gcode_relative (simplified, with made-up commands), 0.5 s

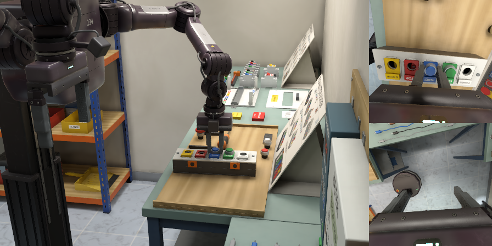R 380 -483 428, 0 0 -100, 0 -100 0, 110. L 436 236 82, 0 0 -100, 99 16 0, 27. Base. Camera 831 -1121 711, -32 88 -35, 94 33 -4

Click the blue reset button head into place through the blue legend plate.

T1 G91 G1 X0.4 Y0.0 Z-0.1
T2 G91 G1 X0.4 Y-0.3 Z-7.0 A0.0 B0.0 C0.0 S42.4
